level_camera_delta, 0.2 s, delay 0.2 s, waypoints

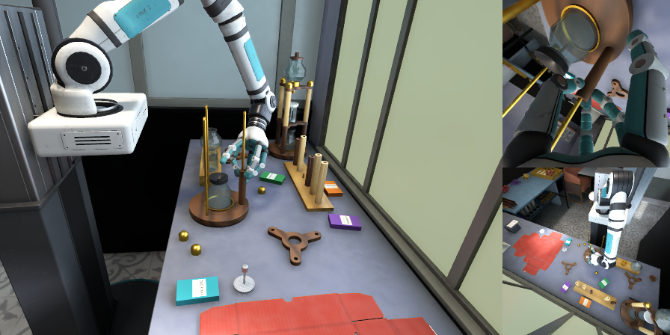R -6 401 791, -22 72 -66, 91 -10 -41, 18, tips 0 -18 147, 90 -30 145, 9 13 147, -10 14 148, -91 -30 144. Base. Camera 531, 2 43 90, 100 -4 0

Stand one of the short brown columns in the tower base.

R500499499500500499502t500499500i500500500m500501500r500501500l500500500 B500500500
